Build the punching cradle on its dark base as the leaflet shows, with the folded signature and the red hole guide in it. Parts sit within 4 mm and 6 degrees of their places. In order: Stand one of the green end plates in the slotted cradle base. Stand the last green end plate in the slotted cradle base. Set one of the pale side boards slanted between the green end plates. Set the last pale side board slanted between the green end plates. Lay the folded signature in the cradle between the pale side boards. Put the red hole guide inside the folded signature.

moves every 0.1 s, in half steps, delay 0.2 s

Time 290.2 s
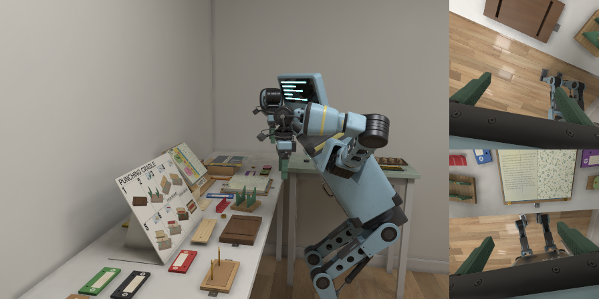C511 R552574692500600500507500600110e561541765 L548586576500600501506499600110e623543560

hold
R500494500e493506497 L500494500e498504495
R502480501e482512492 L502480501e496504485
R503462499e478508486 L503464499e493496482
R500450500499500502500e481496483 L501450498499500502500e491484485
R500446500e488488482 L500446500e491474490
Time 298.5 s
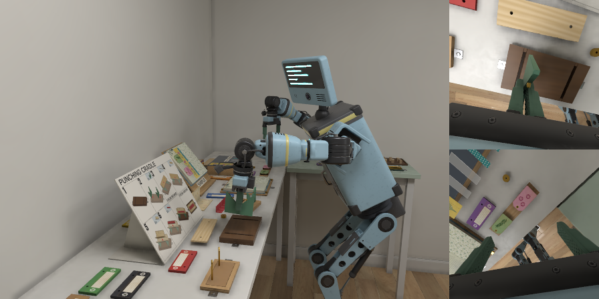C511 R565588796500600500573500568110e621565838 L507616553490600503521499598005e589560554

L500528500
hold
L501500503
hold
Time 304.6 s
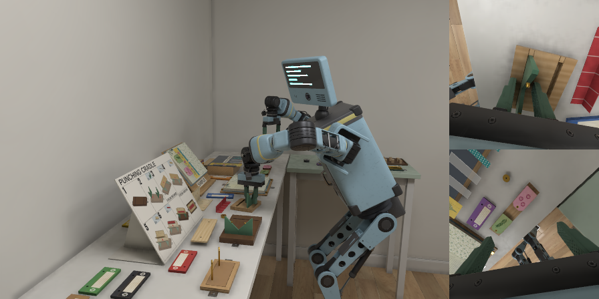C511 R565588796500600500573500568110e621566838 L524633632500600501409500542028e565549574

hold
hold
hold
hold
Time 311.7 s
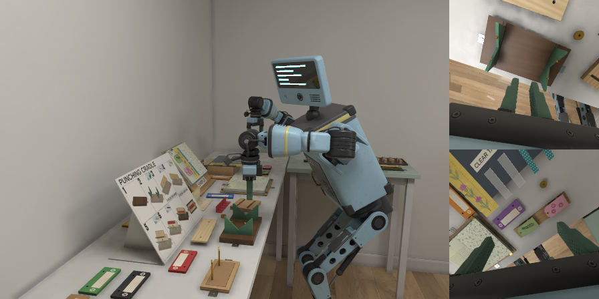C511 R530588779500600500559500581110e571566829 L519607564500600501504499600020e596552548

B530501547
B520501532
B508501514
hold
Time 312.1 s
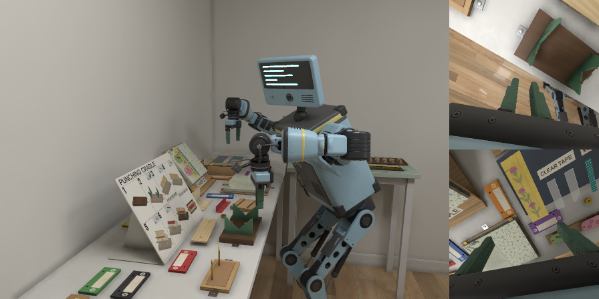C511 R502588759500600500545500589110e538565817 L526607545500600501488499599020e604552542

hold
hold
hold
hold
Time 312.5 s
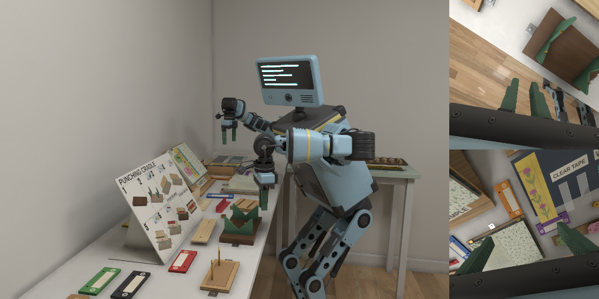C511 R501587758500600500544500590110e538566816 L528607544500600501487499599020e604552542

hold
hold
hold
hold
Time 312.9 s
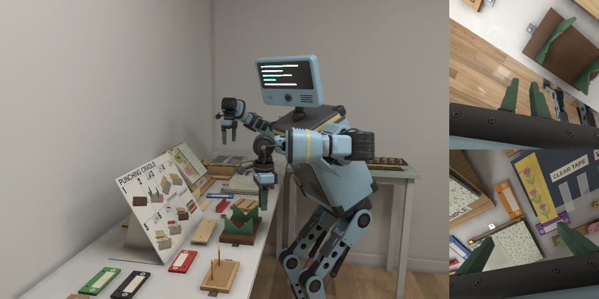C511 R501588758500600500544500590110e538566816 L528607544500600501487499599020e604552542

R493504518500490500460
R486510540500478500500
R482514558500468500500
R480516567500462500500
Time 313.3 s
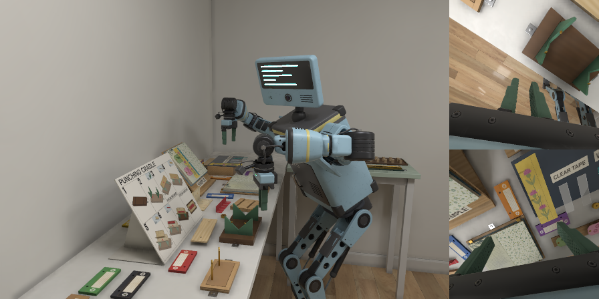C511 R500588760500600500540500592101e540567818 L528607544500600501487499599020e604552542

R478516568500462500500
R475516568501462501500
R475516568501460501500
R477516570501460499500
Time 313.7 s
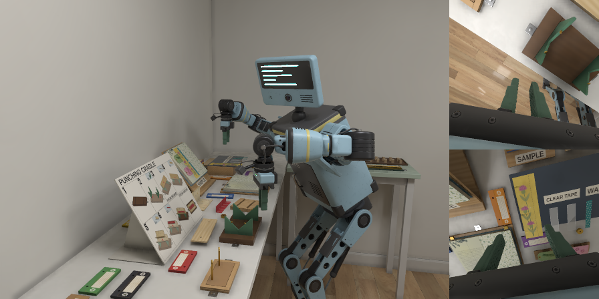C511 R495592774500600499514501599070e548570821 L528607544500600501487499599020e604552542

R477516570501460499500
R478516568501460501500
R477516567501460501500
R477516570501462501500
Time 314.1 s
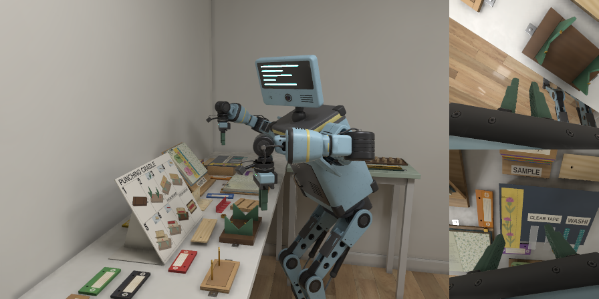C511 R490596791500600500481500598070e553571823 L528607544500600501487499599020e604552542

R477516570500462500500
R477518570500460500500
R475518568501460501500
R477516567501460501500
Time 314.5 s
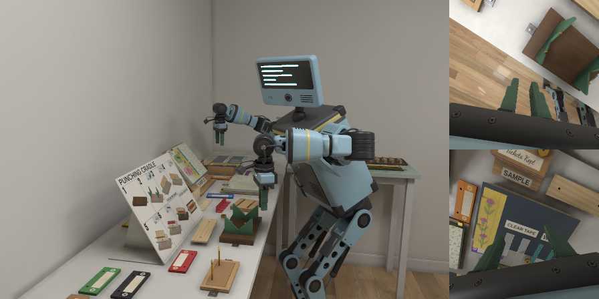C511 R486599804501600499457501590070e555571823 L528607544500600501487499599020e604552542

R477516567501460501500
R477516570501460501500
R477516570503460500500
R475516568501460501500
